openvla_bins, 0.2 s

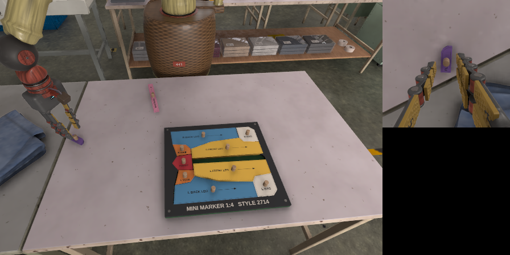R -415 3 696, 0 65 76, -38 70 -60, 35. Base. Camera 1401, 1 -65 -76

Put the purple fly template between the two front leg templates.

124 130 132 128 128 128 67 128 128 128
